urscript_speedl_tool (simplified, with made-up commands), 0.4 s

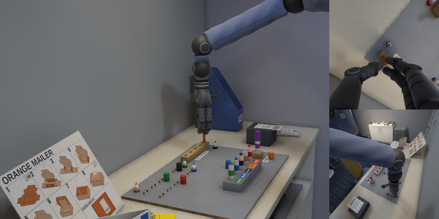R 149 505 1781, 0 100 -5, 18 -5 -98, 0, tips 0 -13 176, 15 12 179, -15 7 176. Base. Camera 603, -1 23 97, 100 3 0

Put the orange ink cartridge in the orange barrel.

speedl(in_tool([0.000, 0.005, -0.088, 0.00, 0.00, 0.00]), a=5)
rq_move(255)
set_thumb([0.000, 0.000, 0.000])
set_index([0.000, 0.000, 0.000])
set_middle([0.000, 0.000, 0.000])
set_base([0.000, 0.000, 0.000])
